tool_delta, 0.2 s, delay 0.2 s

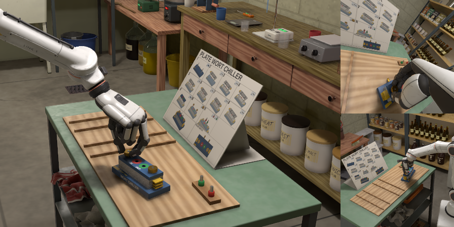R -109 708 1355, -1 100 0, 96 1 -29, 17, tips 18 47 176, 33 85 178, 9 85 177, -14 60 79, -31 59 73. Base. Camera 806, 1 40 92, 100 -3 0

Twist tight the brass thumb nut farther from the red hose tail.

R500501501500499526484t509536486i497482493m499484492r500500500l501500501 B500500500
